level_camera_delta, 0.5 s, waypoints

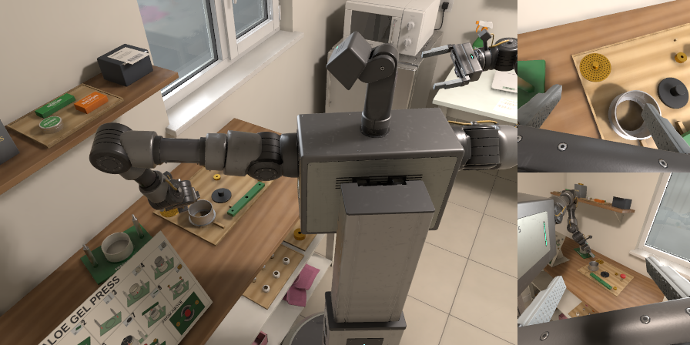R 473 599 1089, -99 15 -2, -8 -38 92, 110. L -361 1018 1001, -29 77 57, 91 4 41, 110. Base. Camera 1156, -5 66 75, 100 7 0

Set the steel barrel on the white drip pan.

R500500500 L572532513484509488501 B500500500
